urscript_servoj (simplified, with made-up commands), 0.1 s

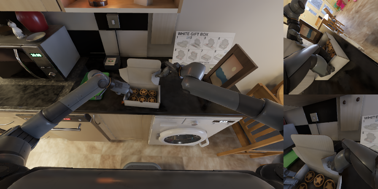R joints 38 66 -53 117 40 -28 89, 603 -83 170, 8 71 -70, 100 -2 9, 10, tips 14 35 122, 25 62 124, 6 60 123, -13 42 57. L joints 24 49 -34 113 75 -60 -57, 533 109 51, 31 -7 -95, 7 100 -5, 3, tips 15 -36 123, 24 -55 125, 6 -56 123, -14 -42 56. Torso joints 755. Base. Head 1 52. Camera 121 0 589, 61 1 -79, 1 -100 0
right: servoj([0.6642, 1.1561, -0.9302, 2.0397, 0.7045, -0.4903, 1.5463])
right: rq_move(229)
right: set_thumb([0.014, 0.035, 0.122])
right: set_index([0.025, 0.062, 0.124])
right: set_middle([0.006, 0.060, 0.123])
right: set_ring([-0.013, 0.042, 0.057])
left: servoj([0.4181, 0.8565, -0.5861, 1.9742, 1.3129, -1.0544, -0.9888])
left: rq_move(247)
left: set_thumb([0.015, -0.036, 0.123])
left: set_index([0.024, -0.055, 0.125])
left: set_middle([0.006, -0.056, 0.123])
left: set_ring([-0.014, -0.042, 0.056])
set_torso([0.755])
set_base([0.000, 0.000, 0.0000])
set_head([0.0141, 0.9139])

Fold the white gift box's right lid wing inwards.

right: servoj([0.6749, 1.1452, -0.9372, 2.0264, 0.7115, -0.4928, 1.5407])
right: rq_move(235)
right: set_thumb([0.015, 0.037, 0.122])
right: set_index([0.025, 0.061, 0.124])
right: set_middle([0.006, 0.060, 0.122])
right: set_ring([-0.014, 0.042, 0.057])
left: servoj([0.4179, 0.8444, -0.6012, 1.9435, 1.3160, -1.0517, -1.0080])
left: rq_move(255)
left: set_thumb([0.021, -0.067, 0.108])
left: set_index([0.022, -0.037, 0.117])
left: set_middle([0.006, -0.043, 0.116])
left: set_ring([-0.013, -0.042, 0.056])
set_base([0.000, 0.000, 0.0002])
